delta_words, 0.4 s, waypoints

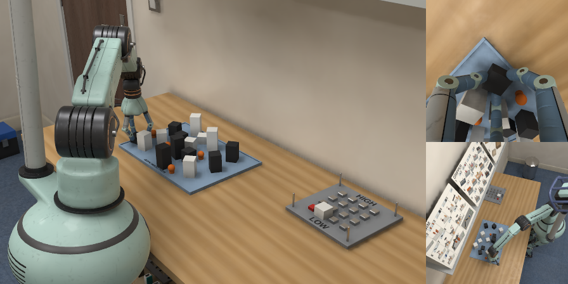R -298 855 1819, 0 100 0, 57 0 82, 36, tips 0 -24 145, 24 12 145, -24 12 145. Base. Camera 897, -1 44 90, 100 3 0

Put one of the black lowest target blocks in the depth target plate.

R right 10 up 71 near 9 cw 2 close 15t500512495i480490490m519490490
